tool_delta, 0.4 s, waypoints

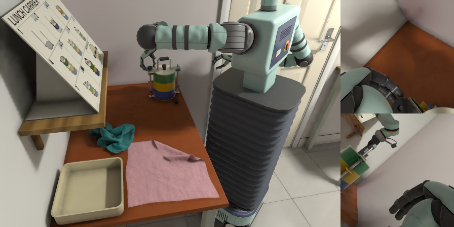R 284 633 1355, -72 70 6, -69 -72 6, 22, tips 13 22 105, 18 56 106, 4 56 105. L -104 562 1179, 22 97 6, 94 -22 25, 32, tips 13 -17 105, 18 -61 106, 3 -61 105. Base. Camera 753, 1 59 80, 100 -1 0

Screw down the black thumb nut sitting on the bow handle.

R500500500500500500499t500500500i499500499m500500500 L499500500500499502490t500494500i500506500m500505500 B500500500
